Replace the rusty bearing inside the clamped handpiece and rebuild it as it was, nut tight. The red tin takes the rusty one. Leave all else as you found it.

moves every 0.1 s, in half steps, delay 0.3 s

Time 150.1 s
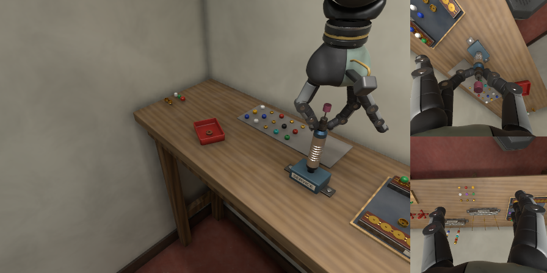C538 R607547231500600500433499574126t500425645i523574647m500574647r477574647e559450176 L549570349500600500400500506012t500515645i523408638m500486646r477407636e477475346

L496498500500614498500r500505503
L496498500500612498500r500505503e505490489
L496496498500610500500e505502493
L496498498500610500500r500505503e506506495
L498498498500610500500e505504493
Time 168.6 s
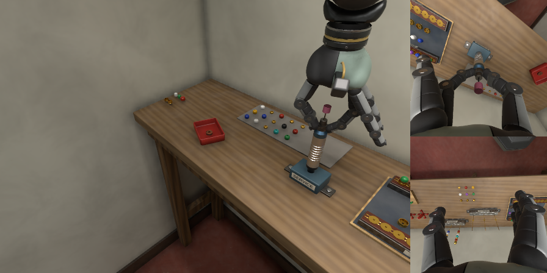C538 R607547231500600500433499574126t500425645i523574647m500574647r477574647e560450176 L549571349500600500414500551010t500515644i523411640m500487646r477413641e477472344

L496496498500608500500e507504493
L498496498500604500500e505502493
L498496498500590500500e504504496
L498496498500570500500
L498496498500558500500e502506498
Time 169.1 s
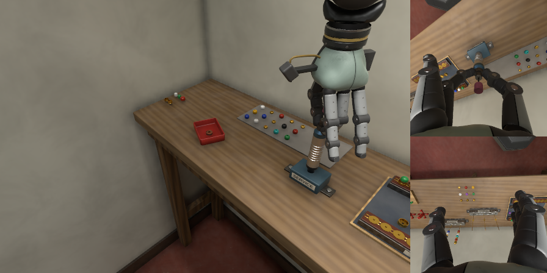C538 R607547231500600500433499574126t500425645i523574647m500574647r477574647e559450176 L549571349500600500486500599010t500515644i523416643m500487646r477418644e477472344

L498496498500554498500
L496496498500556498500e504504498
L496496498502556500500
L498496498500556500500e505502493
L498494498500556500500e504506498
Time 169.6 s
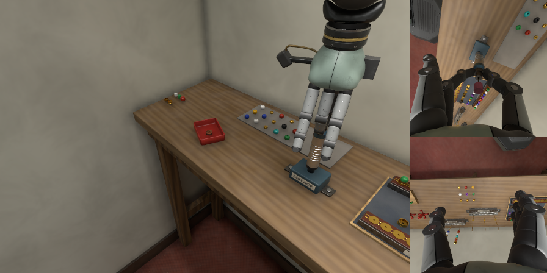C538 R607547231500600500433499574126t500425645i523574647m500574647r477574647e559450176 L549571349500600499556501583010t500515644i523416643m500487646r477418644e477472344

L496496498500556498500
L496496498500556498500e504504498
L496494498500556500500
L498496498500554500500e505502493
L498496498500554500500e506506495
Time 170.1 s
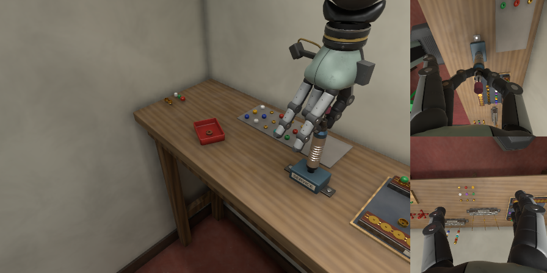C538 R607547231500600500433499574126t500425645i523574647m500574647r477574647e559450176 L549571349500600500588500547010t500515644i523416643m500487646r477418644e477471344

L496494498500554498500e504506500
L496496498500556498500e502504500
L496496498500556500500
L496494496500556500500e506506495
L496496496500556498500
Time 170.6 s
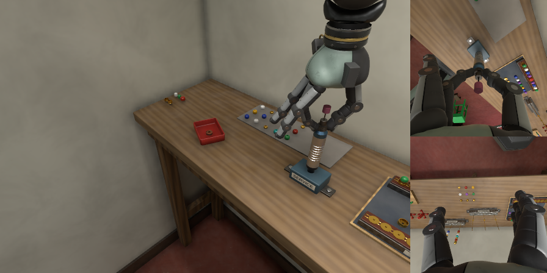C538 R607547231500600500433499574126t500425645i523574647m500574647r477574647e559450176 L549571349500600500600500491010t500515644i523416643m500487646r477418644e478472343

L496496498500556498500e502504500
L496494498500556500500
L496496498500556500500e505502493
L496496500500554498500e502508502
L496496500500544498500
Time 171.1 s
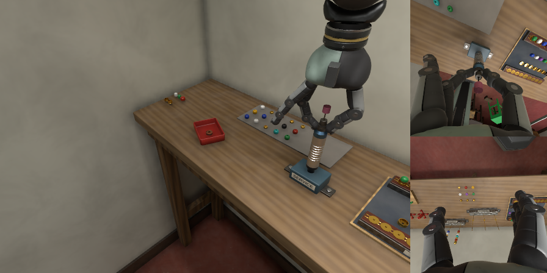C538 R607547231500600500433499574126t500425645i523574647m500574647r477574647e559450176 L549571349500600500585500447010t500515644i523416643m500487646r477418644e477471343

L496498500500500500500
hold
hold
hold
hold
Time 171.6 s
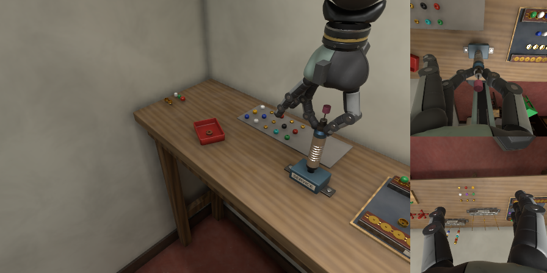C538 R606547231500600501433499574126t500425645i523574647m500574647r477574647e559450176 L549571348500600500563500423010t500515644i523416643m500487646r477418644e477472344

L498498502500502498500
L498498502500514498500t500481491m500530484
L498498502500528500500m500530483
L498498502502534500500t500480490e506506495
L500498502502536498500m500530483
L500498502500536498500
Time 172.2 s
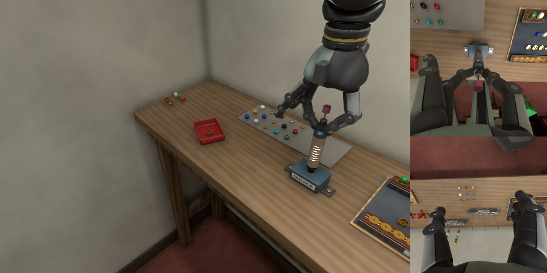C538 R607547231500600500433499574126t500425645i523574647m500574647r477574647e560450176 L549571348500600500560500420010t500514644i523416643m500487646r477418644e477471344

L502496502500534498500
L504496502500522498500
hold
hold
L498500500500500500500
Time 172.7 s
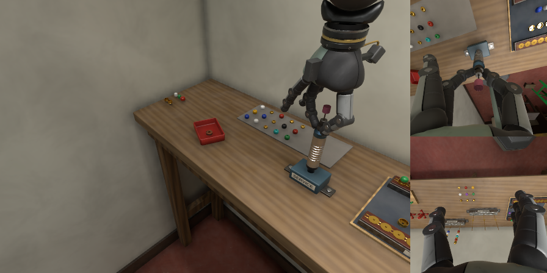C538 R606547231500600500433499574126t500425645i523574647m500574647r477574647e560450176 L548571349500600500531500405008t500514644i523416643m500488646r477418644e477470343

hold
hold
hold
L496498500500500500500
hold
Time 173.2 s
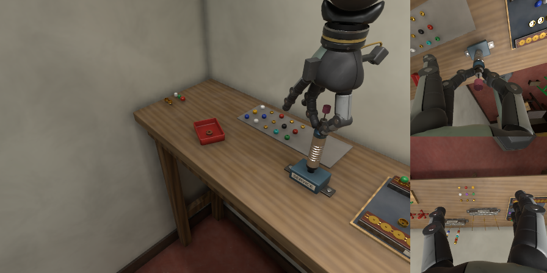C538 R607547231500600500433499574126t500425645i523574647m500574647r477574647e560450176 L548571349499600501527501404008t500514644i523416643m500488645r477418644e477470343

hold
hold
L496498500500500500500
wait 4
L502498502498500498500t500490496i500497498m500517493
L506498501498498496500t500499500i500499500m500502500
L506498503t500501500m500499500
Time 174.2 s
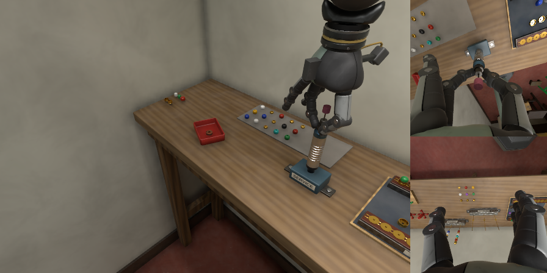C538 R607547231500600500433499574126t500425645i523574647m500574647r477574647e559450176 L548571349499600501527502404007t500513644i523416643m500488645r477418644e477470343

hold
Lt500500499m500500499
L500496500t500498499i500501501m500502499
L496488498t500501499i500497498m500499499r500496498
L494476499t500506500i500493495m500494500r500491495
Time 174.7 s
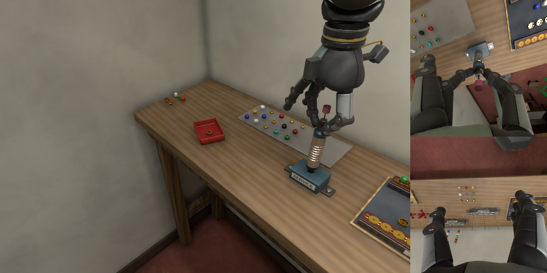C538 R607547231500600500433499574126t500425645i523574647m500574647r477574647e560450176 L549571349500600500528500404014t500516645i523416643m500485646r477418644e477470343

L494454499t500512500m500489500r500489493
L496434498t500514500i500488491m500487500r500491494
L494416497t500514500m500487500r500489491
L485410492t500513500i500484488m500488500r500489491
L461428472t500511501m500490501r500492493
